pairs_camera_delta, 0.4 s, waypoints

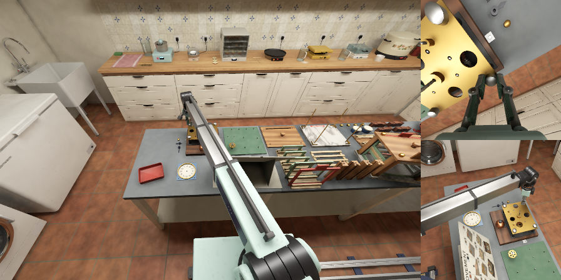R -154 -125 1184, 0 67 74, -87 -36 34, 23. Base. Head -2 48. Camera 900, 0 -67 -74

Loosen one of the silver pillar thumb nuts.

position x=+0 y=+1 z=-1 rotation rx=+0.0 ry=-41.8 rz=-45.8 grip=-22
